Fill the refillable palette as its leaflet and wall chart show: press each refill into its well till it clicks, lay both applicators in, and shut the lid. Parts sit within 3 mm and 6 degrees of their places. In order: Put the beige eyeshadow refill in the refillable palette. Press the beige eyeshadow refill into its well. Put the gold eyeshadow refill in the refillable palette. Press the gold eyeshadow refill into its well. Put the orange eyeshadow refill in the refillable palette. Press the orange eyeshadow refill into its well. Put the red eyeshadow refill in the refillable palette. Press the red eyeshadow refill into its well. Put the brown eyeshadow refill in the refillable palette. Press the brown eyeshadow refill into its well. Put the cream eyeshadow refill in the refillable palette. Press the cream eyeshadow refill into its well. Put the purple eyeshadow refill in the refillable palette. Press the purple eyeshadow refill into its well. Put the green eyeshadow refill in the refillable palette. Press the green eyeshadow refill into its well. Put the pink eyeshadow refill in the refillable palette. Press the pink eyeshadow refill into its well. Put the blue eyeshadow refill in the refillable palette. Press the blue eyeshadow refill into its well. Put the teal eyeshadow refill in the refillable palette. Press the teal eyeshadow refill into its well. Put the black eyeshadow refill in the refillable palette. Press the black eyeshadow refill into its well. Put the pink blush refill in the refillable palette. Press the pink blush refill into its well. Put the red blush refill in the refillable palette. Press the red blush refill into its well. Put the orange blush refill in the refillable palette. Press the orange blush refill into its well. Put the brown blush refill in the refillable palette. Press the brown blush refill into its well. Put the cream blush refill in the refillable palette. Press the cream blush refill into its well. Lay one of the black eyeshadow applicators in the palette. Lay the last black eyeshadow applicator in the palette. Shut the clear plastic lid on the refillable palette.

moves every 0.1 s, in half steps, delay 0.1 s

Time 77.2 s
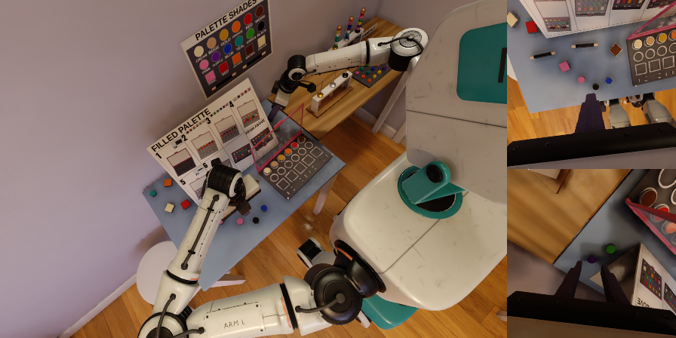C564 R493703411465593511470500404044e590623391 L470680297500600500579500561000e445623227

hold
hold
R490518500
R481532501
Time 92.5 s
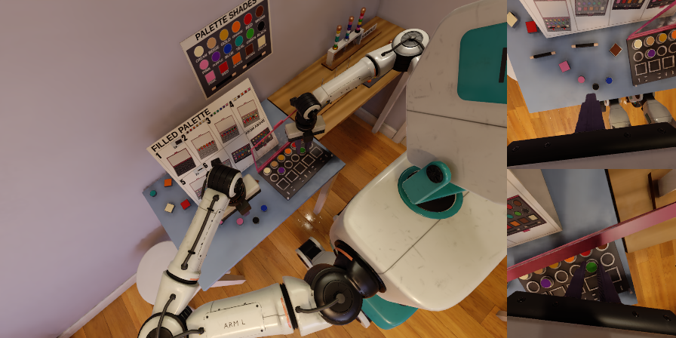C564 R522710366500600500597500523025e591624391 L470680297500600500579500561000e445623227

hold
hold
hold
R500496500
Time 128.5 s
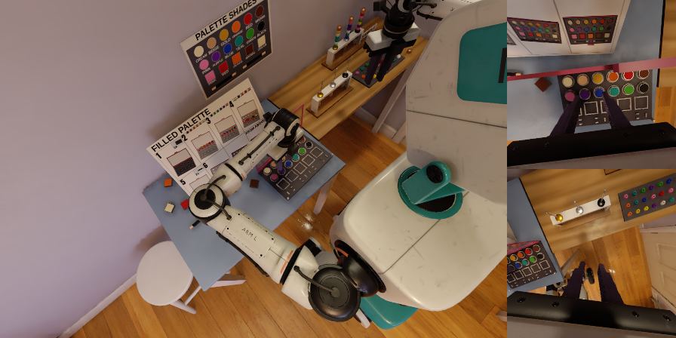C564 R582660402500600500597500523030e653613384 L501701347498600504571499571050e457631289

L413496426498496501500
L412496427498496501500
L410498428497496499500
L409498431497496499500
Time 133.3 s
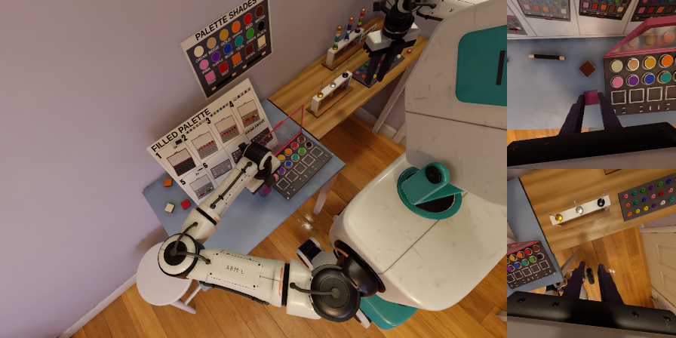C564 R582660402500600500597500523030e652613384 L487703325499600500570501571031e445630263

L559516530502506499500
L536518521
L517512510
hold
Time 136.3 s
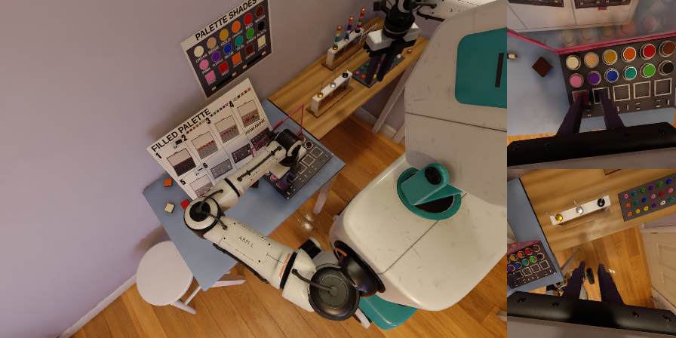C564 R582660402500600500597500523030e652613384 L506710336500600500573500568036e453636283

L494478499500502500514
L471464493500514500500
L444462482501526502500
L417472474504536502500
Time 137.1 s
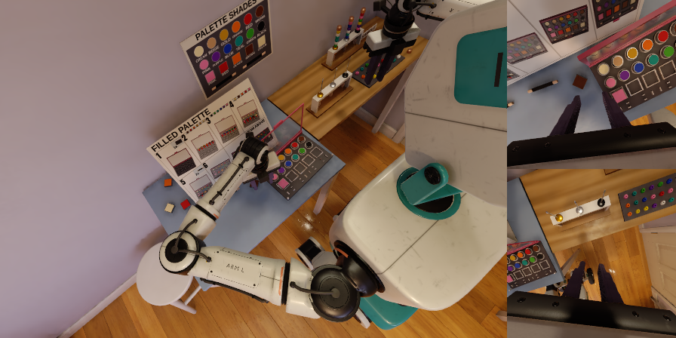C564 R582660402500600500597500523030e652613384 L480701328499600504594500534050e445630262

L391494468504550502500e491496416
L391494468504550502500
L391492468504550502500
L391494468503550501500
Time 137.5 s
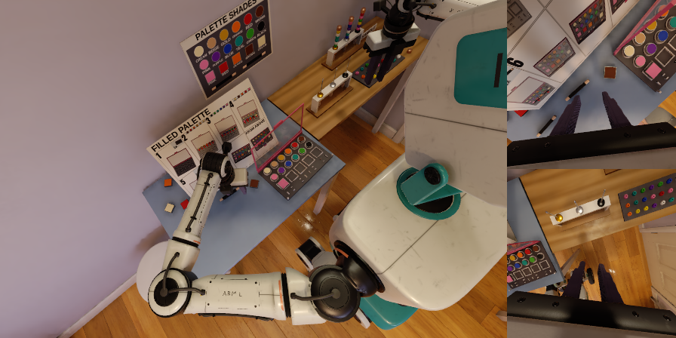C564 R582660402500600500597500523030e652614384 L455699321501600508600500497050e443630243

L391494468504548499500
L392494469504548499500
L392494469506550501500
L391496475503552501500e498498501
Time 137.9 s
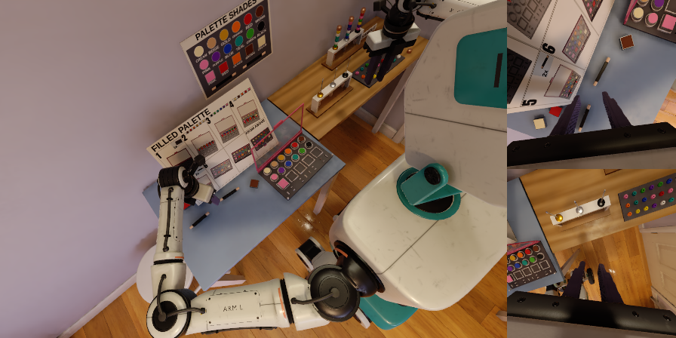C564 R582660402500600500597500523030e652614384 L432698314505599510592499461050e443631234

L392500484503552501500e496496527
L403510503503552501500e495500557
L415520521501550502500
L443528527501538502500
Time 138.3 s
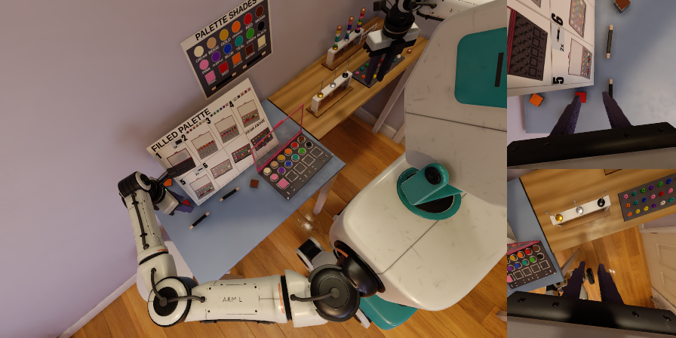C564 R582660402500600500597500523030e652613384 L409699312511599510570499429050e443631240

L469530521499524503500
L486520512501512504500
hold
hold
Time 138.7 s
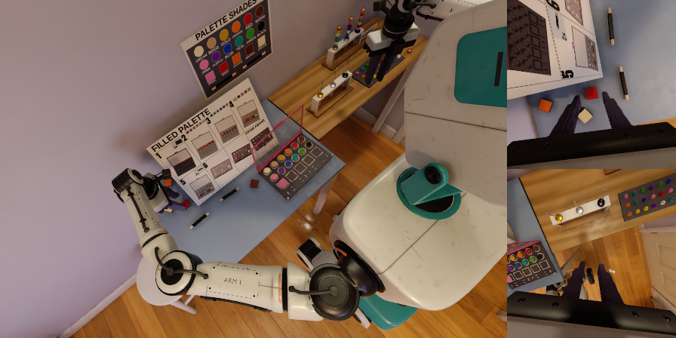C564 R582660402500600500597500523030e652613384 L403704315512599508558500419050e443633252

L499500503
hold
hold
L507516503500498500500
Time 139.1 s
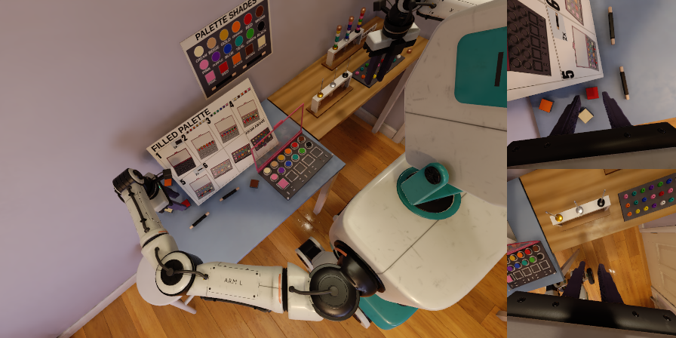C564 R582660402500600500597500523030e652613384 L403704316511599509558500419050e443633252

L512534504500496500500
L509538503
L505530504
L502520503
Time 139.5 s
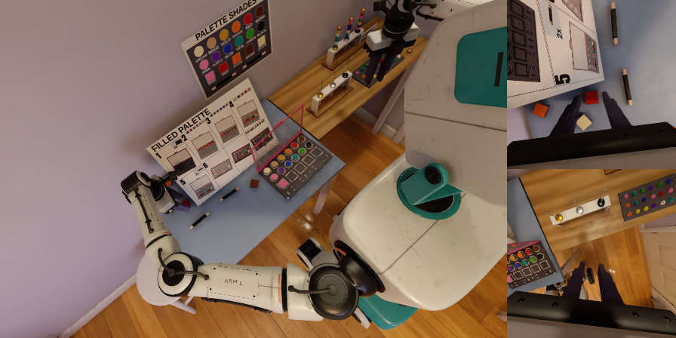C564 R582660402500600500597500523030e652613384 L405710316511599509560500420050e443636251

L501512502
hold
hold
L500500500500498500477
hold
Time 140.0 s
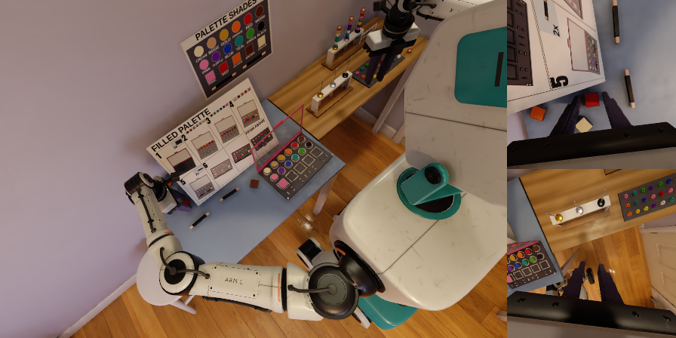C564 R582660402500600500597500523030e652613384 L405712317511599509560500420050e443637252

hold
hold
hold
hold
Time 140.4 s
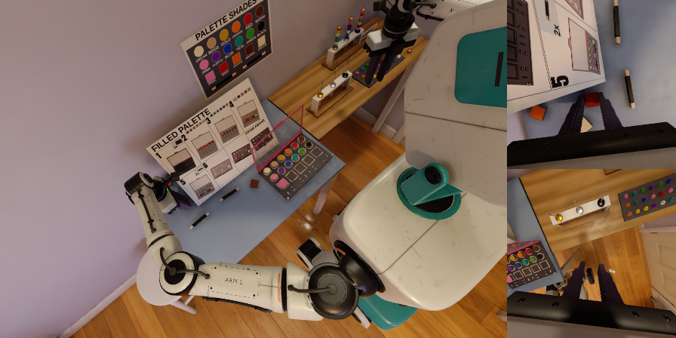C564 R582660402500600500597500523030e652613384 L405712317511599509560500420031e443637252

hold
L500500500500502500495
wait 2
L499486498
L501470494500498500500
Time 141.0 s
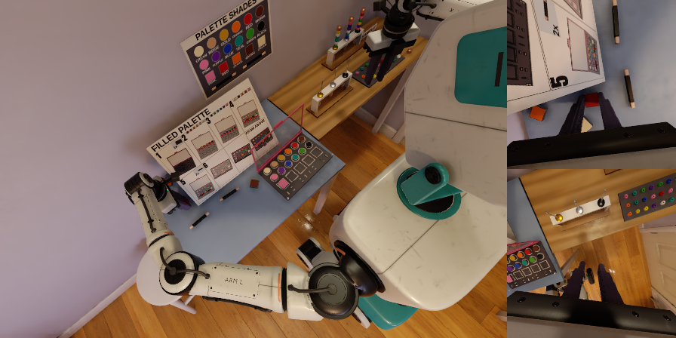C564 R582660402500600500597500523030e652613384 L405712317511599509560500420031e443637252

L514456478501496497500
L535454462501494497500
L562464467501494497500e500482425
L588478486501494497500e504484435
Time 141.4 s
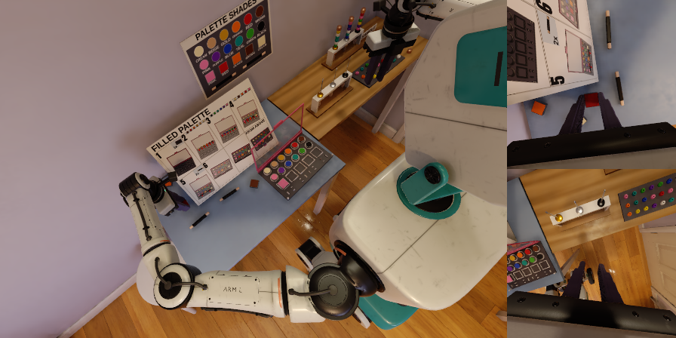C564 R582660402500600500597500523030e652613384 L408704312511599509562501421031e443634244

L607488507501494497500e503494459
L618496524501496494500e503500479
L621500532501498494500e501500497
L621500532501496497500e498498508
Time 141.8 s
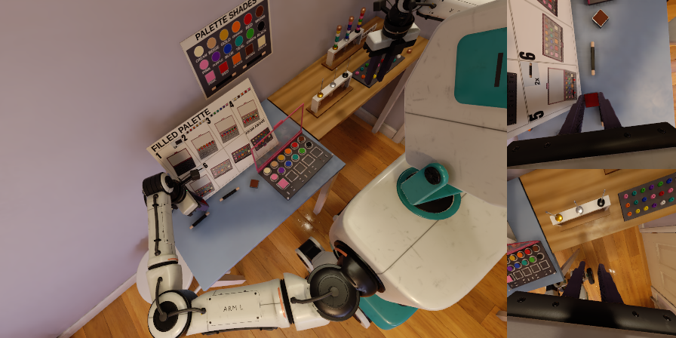C564 R582660402500600500597500523030e652613384 L430701313511599511565501424031e444632233

L621500532501496497500e498500518
L620500534e496500527
L620502534502498496500
L617502534501496497500
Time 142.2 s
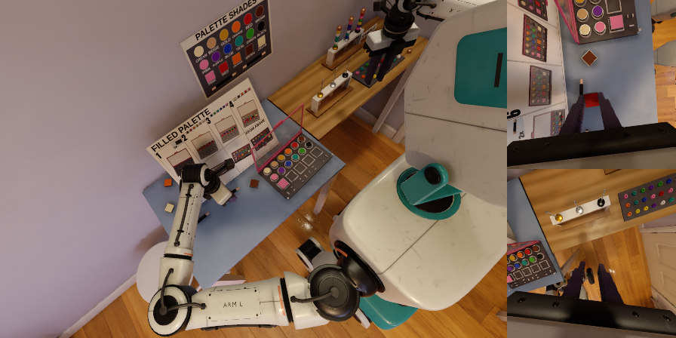C564 R582660402500600500597500523030e652613384 L456701320512599512567501426031e443632237

L619502535501496497500
L617500537
L616502539e509496588
L611504543500498500500
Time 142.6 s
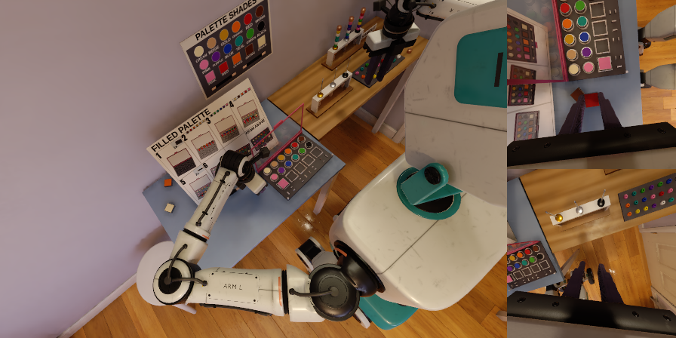C564 R582660402500600500597500523030e652613384 L482701328512598513569501427031e443633250

L605508547497500502500
L593514548497502502500
L568522536497502502500
L543524524
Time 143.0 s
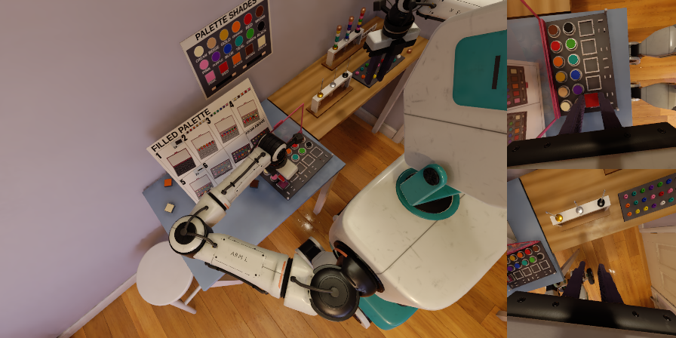C564 R582660402500600500597500523030e652614384 L505703338511599510569500427031e449633274

L520516511
hold
hold
L498500501
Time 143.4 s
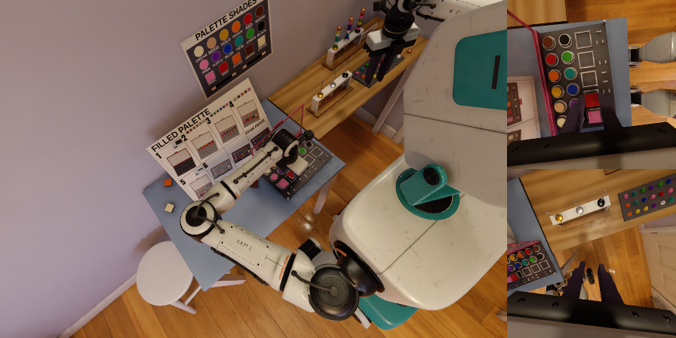C564 R582660402500600500597500523030e652614384 L511706341510599510568500427031e452635280

Re503492501
L500506500
L500514500
L500516500
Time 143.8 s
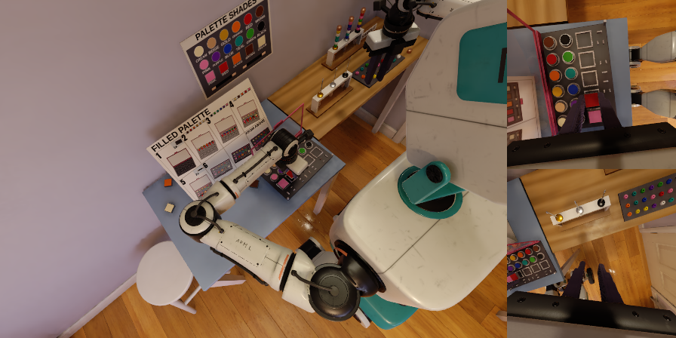C564 R582660402500600500597500523030e652613384 L511707341510599510568500427031e452634280

L501508502
L500504500
L500502500500500500515
L500500500500500500505
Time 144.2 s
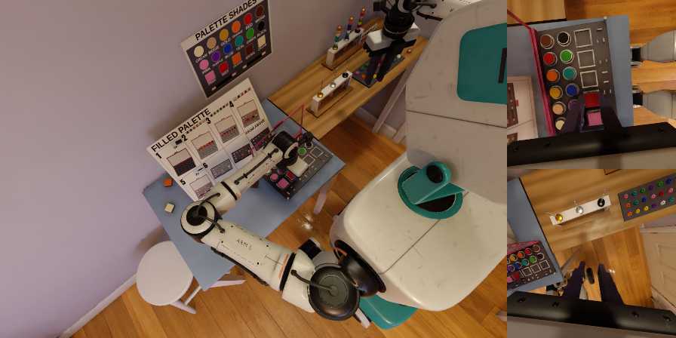C564 R582660402500600500597500523030e652613384 L511709341510599510568500427031e452635280

L500500500
hold
hold
hold
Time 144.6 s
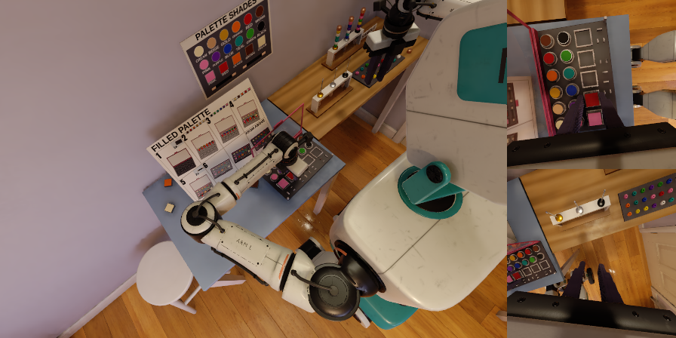C564 R582660402500600500597500523030e652613384 L511709341510599510568500427036e452635280

hold
L500494500
L503490498
L515492490
L528496484
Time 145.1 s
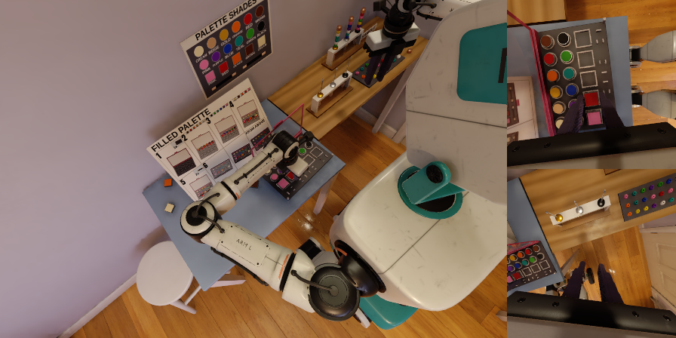C564 R582660402500600500597500523030e652613384 L511708341510599510568500427036e452635280

L526502485
L516508492
L508512497
L503512498
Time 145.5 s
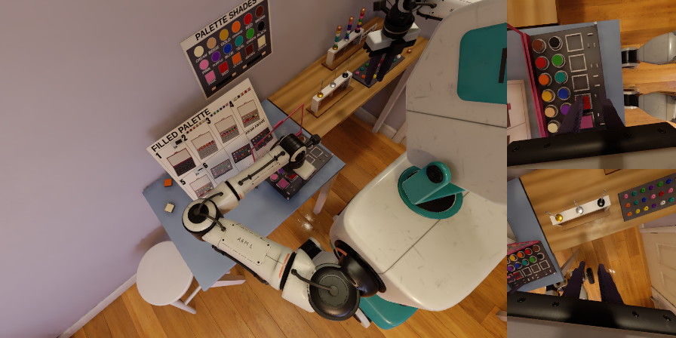C564 R582660402500600500597500523030e652613384 L516709338510599510568500427036e453635281

L500508500
L500506500
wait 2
L500490500
L494476499500500500507
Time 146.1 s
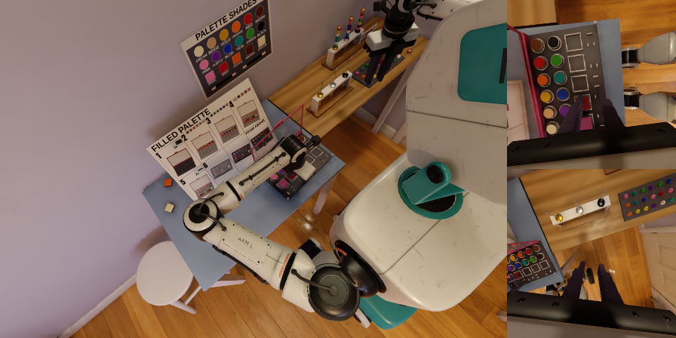C564 R582660402500600500597500523030e652613384 L516710338510599510568501427036e453636282

L468464493502494499500
L437462485504488495500
L408470478507482493500
L391480475509480492500e463492382
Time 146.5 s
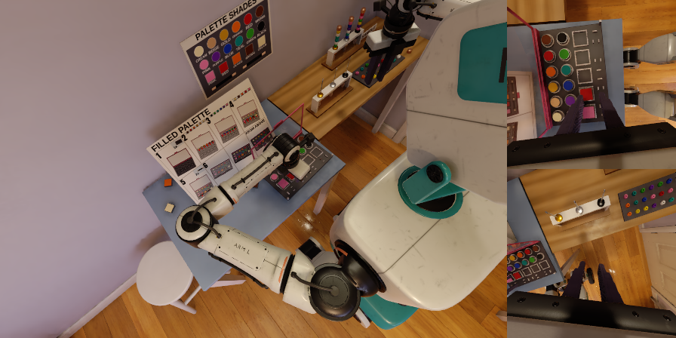C564 R582660402500600500597500523030e652613384 L509703336511599512572501430043e449633274

L385486474509478492500e473492378
L383490473507478493500
L383492473508478494500
L383490473511476495500
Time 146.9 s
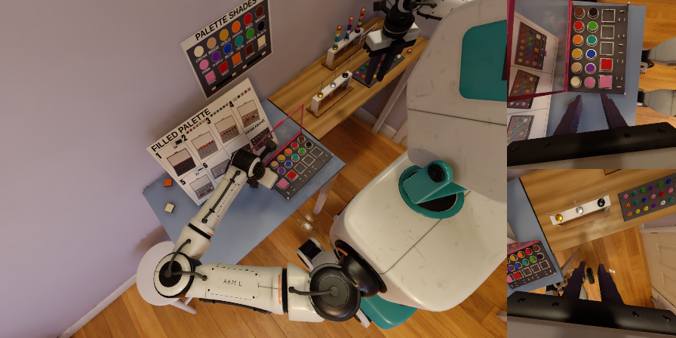C564 R582660402500600500597500523030e653612384 L484699331515597521582500443043e443632248

L383490473511476495500
L381492475511478495500
L381490475509478496500
L381490475509476496500
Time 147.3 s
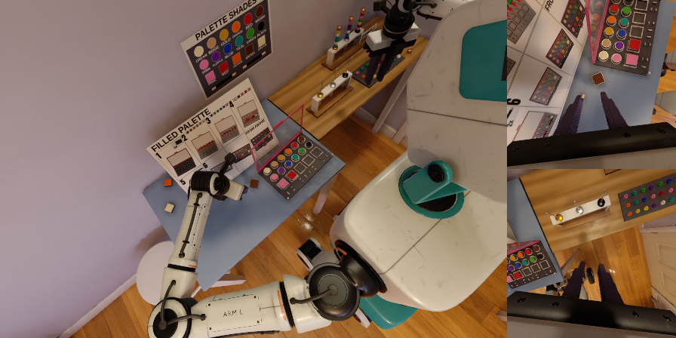C564 R582660402500600500597500523030e653612384 L458697325515594532591500458043e444632228

L381490475512476497500
L381492475512476497500
L378492477512476499500
L377494482512478499500
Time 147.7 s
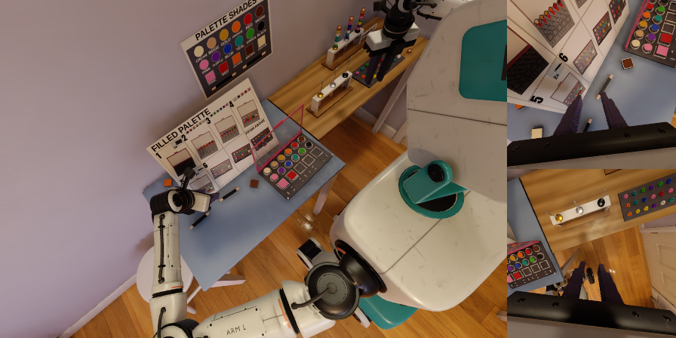C564 R582660402500600500597500523030e653612384 L432695319512590542597499475043e447632219

L378500491512478499500e493498514
L379506507510476500500
L387510533508474502500
L400520556508474502500
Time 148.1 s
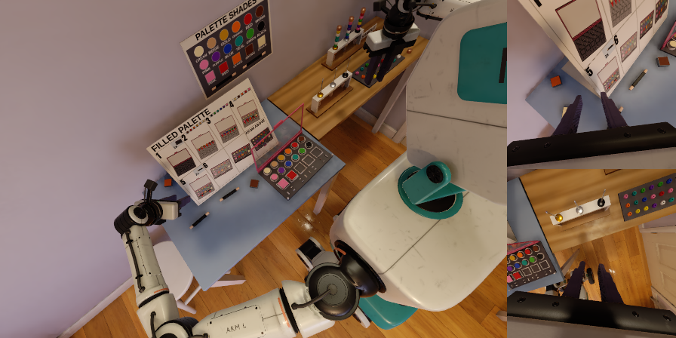C564 R582660402500600500597500523030e652613384 L405695317505586551600499491043e446632222

L414528573507472503500
L430534579504472502500
L454532568504480502500
L474528547502488503500
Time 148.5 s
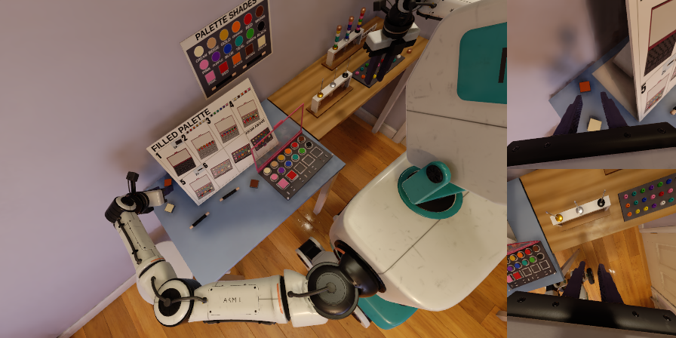C564 R582660402500600500597500523030e652613384 L386700331495584555599499511043e443637242

L488516525
hold
hold
L500500500
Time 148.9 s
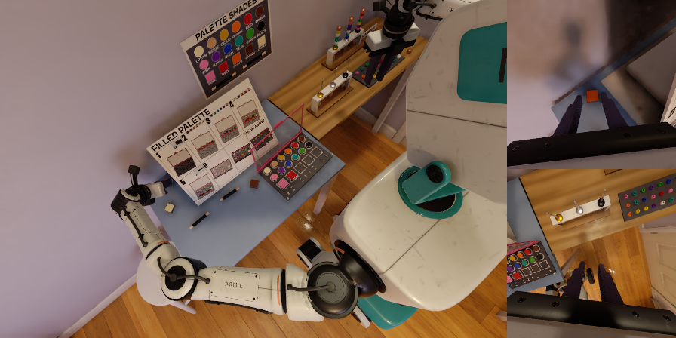C564 R582660402500600500597500523030e652613384 L382704337491583555599500516043e444639250

hold
L499502503
L500514510500502500500
L498528518
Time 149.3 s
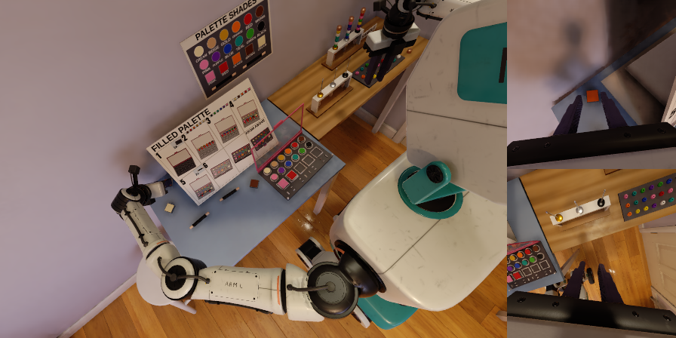C564 R582660402500600500597500523030e652613384 L382704337491583555599500516043e444639250

L499530520500502500500
L498524518
L498518511
L499512506
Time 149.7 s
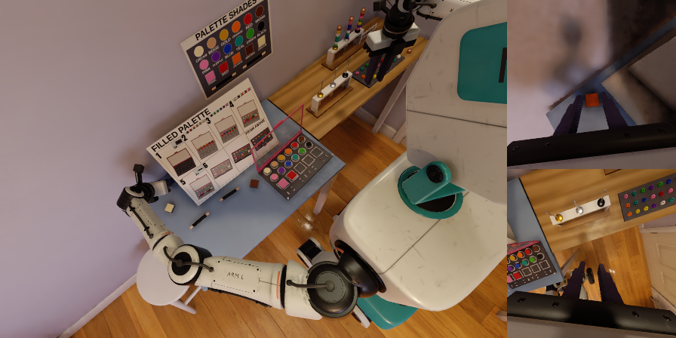C564 R582660402500600500597500523030e652613384 L382710341492583555599500515043e445642257

L498504504
hold
hold
L500500500500500500484
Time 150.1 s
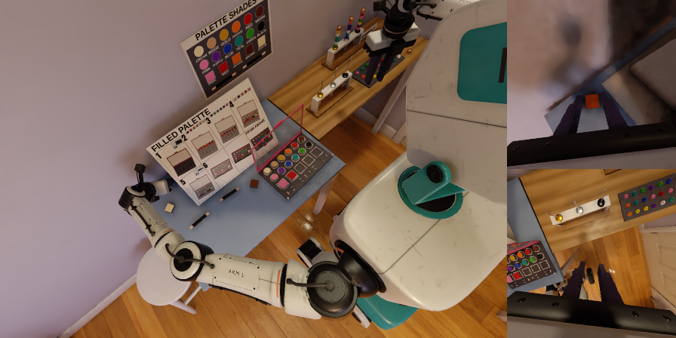C564 R582660402500600500597500523030e652613384 L382711342491583555599500515043e445643259

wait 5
L500500500500500500495
hold
hold
L502488492
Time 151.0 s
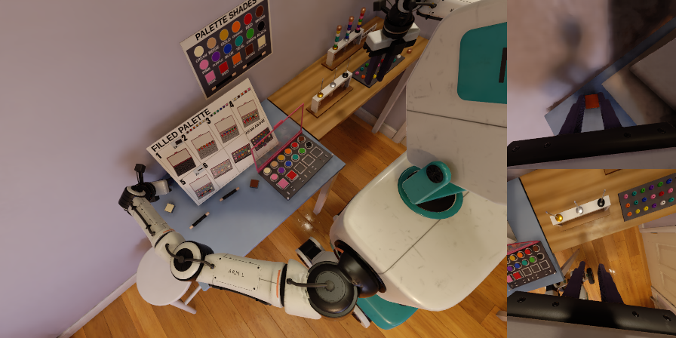C564 R582660402500600500597500523030e652613384 L382711342492583555599500515031e445643259

L504474481e490480463
L516462460500506500500
L535460442497512499500
L554460427496520498500
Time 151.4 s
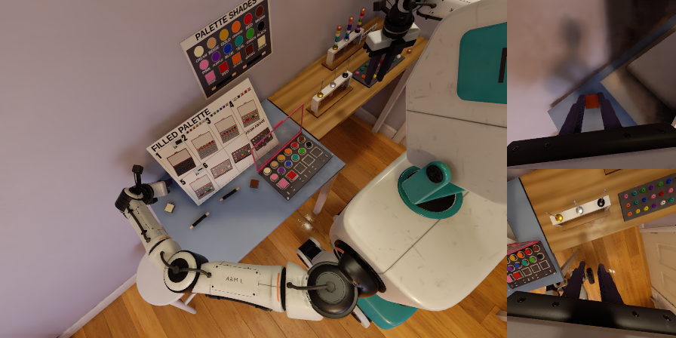C564 R582660402500600500597500523030e652613384 L383707338492583555599501513031e444640250

L570460418495526496500
L581462420493528497500
L591466431494528499500
L604476458494526499500e516476431
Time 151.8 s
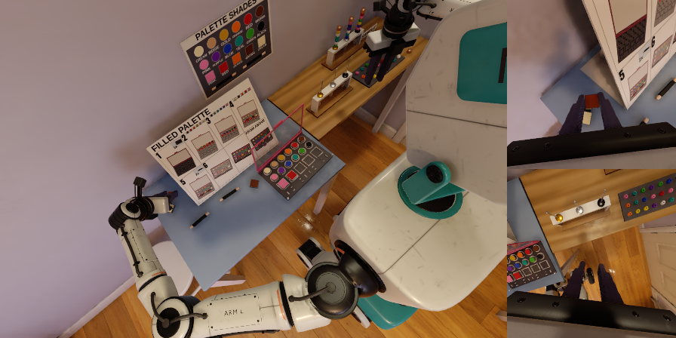C564 R582660402500600500597500523030e652613384 L397698321501585553600501497031e445635228

L615486484494526499500
L619494511496524498500
L619502525498524497500
L617506534501522497500
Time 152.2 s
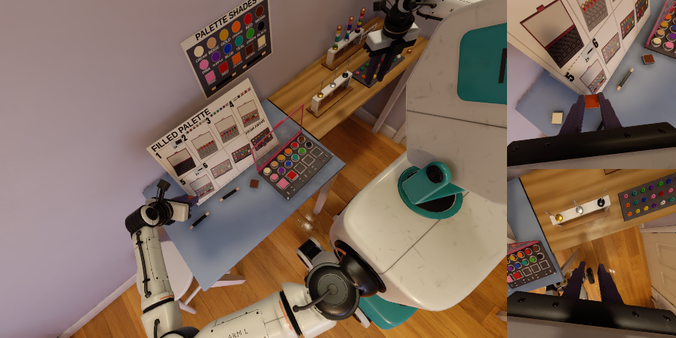C564 R582660402500600500597500523030e652613384 L421694317509587549598501479031e448632216

L615508538502520499500
L615508538503520498500
L615508538503520498500
L615508538503520498500
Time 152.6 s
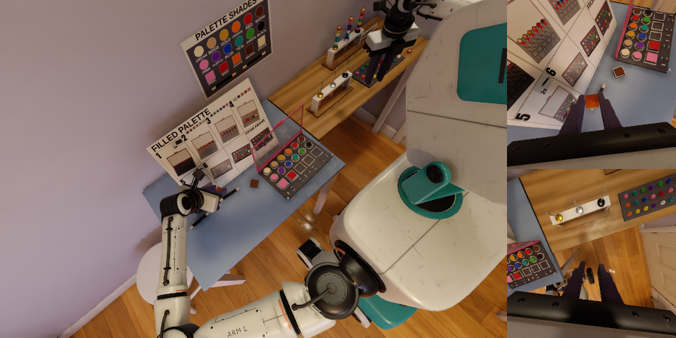C564 R582660402500600500597500523030e652613384 L447696324518586547593501464031e447633218

L615508538503520498500e488504540
L612506537503520498500e488504547
L612506537503520498500e489508558
L615508538502520496500e490514567
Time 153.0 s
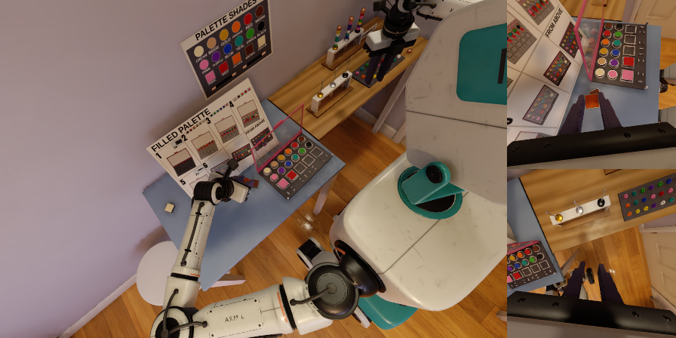C564 R582660402500600500597500523030e652613384 L472698333526585546587501451031e445634227

L612508537502520496500e492514571
L612508537503520498500e498512582
L611510538503520498500
L606512539502518499500
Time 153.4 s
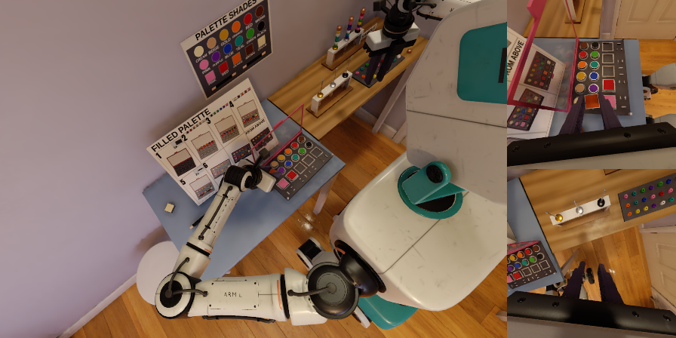C564 R582660402500600500597500523030e652613384 L497700341534584543578500438031e443637244

L596518534502518499500
L570524525502514499500
L543524517502508499500
L520514508
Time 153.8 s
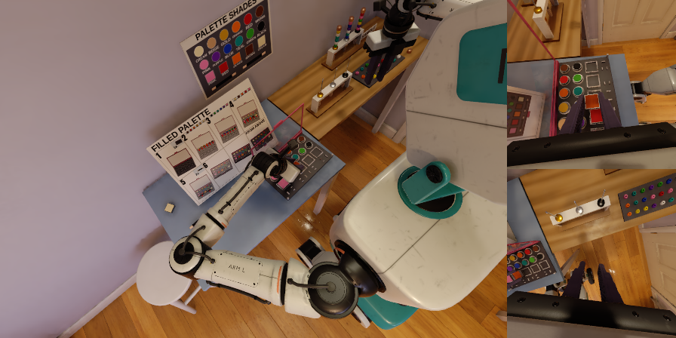C564 R582660402500600500597500523030e652613384 L517704349540583539570500428031e446642262

L506504501
hold
hold
L501506502500502500500
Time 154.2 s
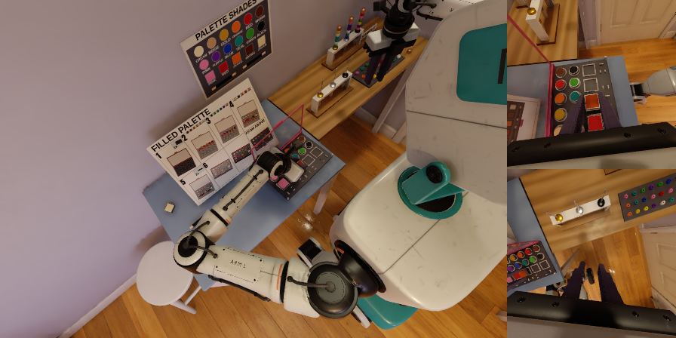C564 R582660402500600500597500523030e652613384 L520705349541583539569500427031e447643264

L503512501
L503512501
L503510501
hold
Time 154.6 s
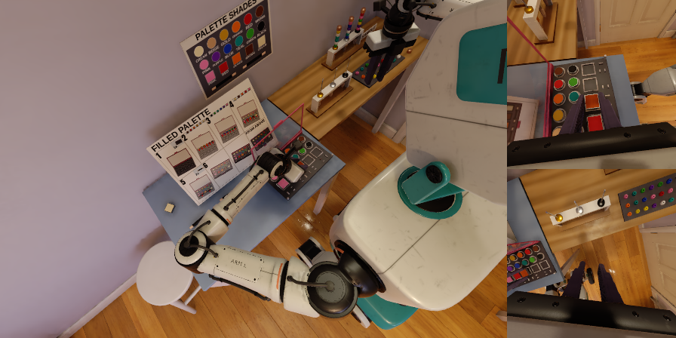C564 R582660402500600500597500523030e652613384 L520707350541583538568500427031e447644264

L500502500500500500515
L499500498500500500505
hold
hold
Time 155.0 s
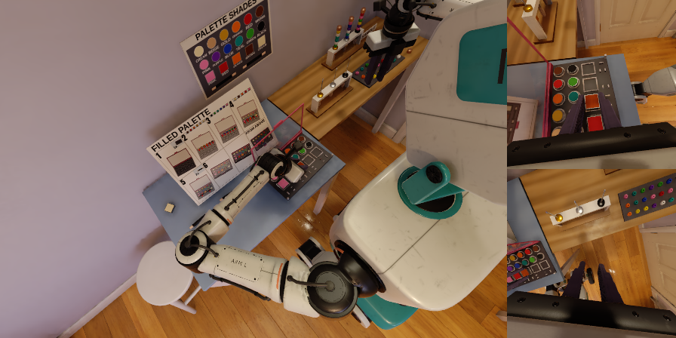C564 R582660402500600500597500523030e652613384 L520708350541583538568500427031e447645264

hold
hold
hold
L500496500
L502492499
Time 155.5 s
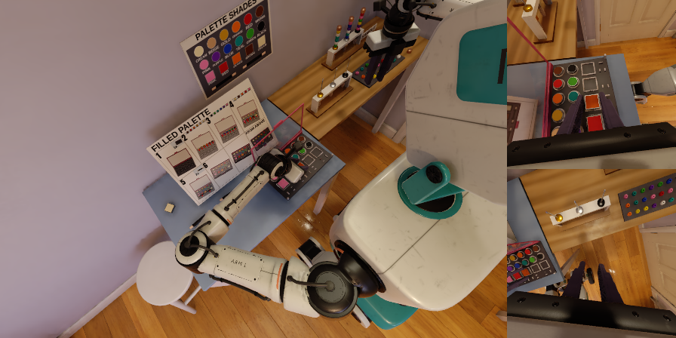C564 R582660402500600500597500523030e652613384 L520708350541583538568500427036e447645264

L512492489
L523496480
L521502481e500496500
L513508487
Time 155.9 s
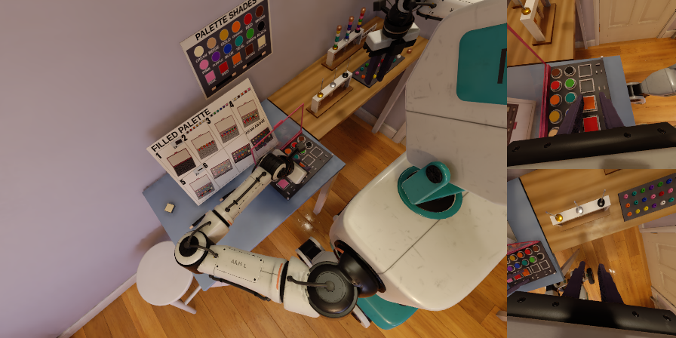C564 R582660402500600500597500523030e652613384 L523707347541583538568500427036e447644264

L507510495
L503512498
L500508500
hold
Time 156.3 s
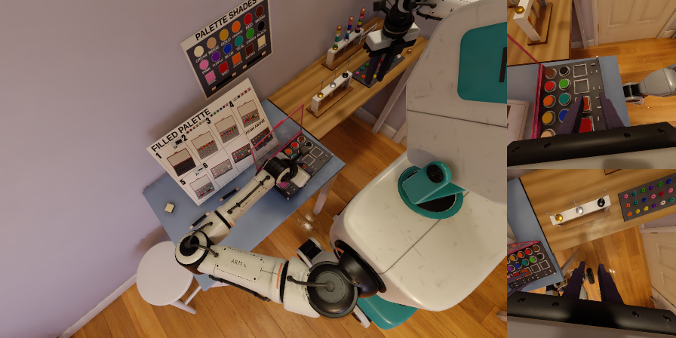C564 R582660402500600500597500523030e652613384 L524708346541583538568500427036e447645264

hold
L500490500
L496476498498498501514
L468466493493488505500
